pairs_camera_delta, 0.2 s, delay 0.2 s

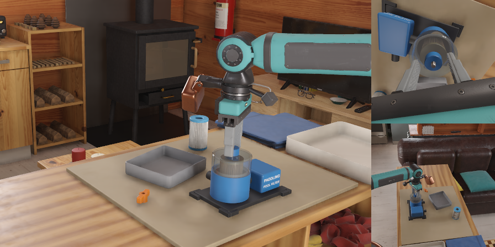R 110 55 1246, -4 95 31, -36 28 -89, 52. Camera 584, 4 -95 -31

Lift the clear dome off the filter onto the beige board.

position x=+0 y=+2 z=+1 rotation rx=+0.0 ry=+0.0 rz=+0.1 grip=-32
